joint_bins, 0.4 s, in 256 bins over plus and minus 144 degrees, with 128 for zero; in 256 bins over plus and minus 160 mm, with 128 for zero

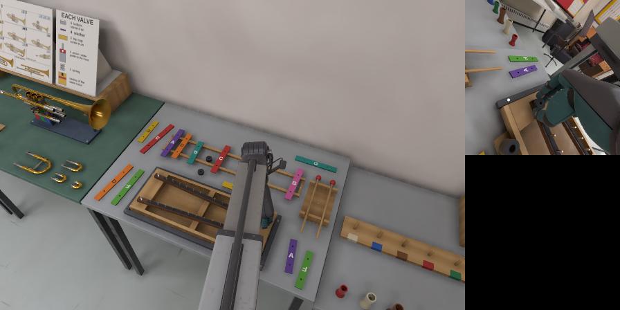R joints -34 76 227 -12 -111 161, 562 286 67, 0 0 -100, -61 -79 0, 20, tips 15 29 122, 24 64 123, 6 64 123, -8 29 64, -17 31 56. Torso joints 701. Base. Camera 111 7 1000, 47 44 -76, 69 -73 1

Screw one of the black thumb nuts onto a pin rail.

124 127 79 112 142 96 74 128 124 128 128 132 128 128 132 128 128 129 128 128 128 128 128 128 128 128
